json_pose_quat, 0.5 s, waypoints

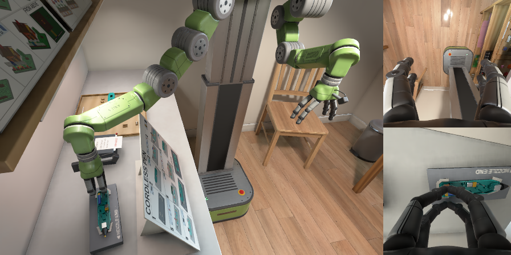R 389 -663 63, 12 2 -99, 98 12 12, 0, tips 19 -5 146, 18 7 147, -18 6 146, -18 -5 147. L 347 171 253, 0 0 -100, 0 -100 0, 126, tips 18 74 147, 18 -74 147, -18 -74 147, -18 74 147. Base. Camera 902 -480 734, -75 21 -63, 23 97 5
{"right": {"position": [0.389, -0.663, 0.063], "rotation": [0.039, 0.660, 0.749, 0.049], "gripper": 0.000, "thumb": [0.019, -0.005, 0.146], "index": [0.018, 0.007, 0.147], "middle": [-0.018, 0.006, 0.146], "ring": [-0.018, -0.005, 0.147]}, "left": {"position": [0.347, 0.171, 0.253], "rotation": [0.000, -1.000, 0.000, 0.000], "gripper": 0.126, "thumb": [0.018, 0.074, 0.147], "index": [0.018, -0.074, 0.147], "middle": [-0.018, -0.074, 0.147], "ring": [-0.018, 0.074, 0.147]}, "base": [0.000, 0.000, 0.000]}

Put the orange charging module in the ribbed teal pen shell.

{"right": {"position": [0.389, -0.663, 0.061], "rotation": [0.041, 0.659, 0.749, 0.048], "thumb": [0.019, 0.006, 0.140], "index": [0.018, -0.011, 0.139], "middle": [-0.018, -0.011, 0.138], "ring": [-0.018, 0.012, 0.138]}, "left": {"position": [0.348, 0.172, 0.253]}}
